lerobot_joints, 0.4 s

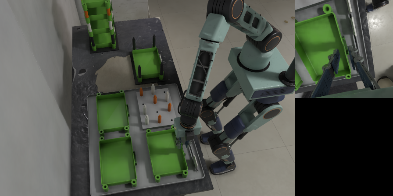R joints -17 44 25 104 -30 38 -30, 423 291 83, 0 -1 -100, -100 0 0, 26. Torso joints 371. Base. Camera 653 800 1128, -9 -60 -80, -99 16 -1
{"j1.pos": -17.3, "j2.pos": 44.4, "j3.pos": 25.3, "j4.pos": 104.2, "j5.pos": -29.9, "j6.pos": 38.3, "j7.pos": -29.9, "grip.pos": 19, "t1.pos": 371.0, "forward.pos": 0.0, "left.pos": 0.0, "turn_left.pos": 0.0}

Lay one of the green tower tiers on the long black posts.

{"j1.pos": -19.0, "j2.pos": 48.2, "j3.pos": 23.0, "j4.pos": 103.7, "j5.pos": -31.8, "j6.pos": 34.8, "j7.pos": -28.5, "grip.pos": 19, "t1.pos": 371.0, "forward.pos": 0.0, "left.pos": 0.0, "turn_left.pos": 0.0}
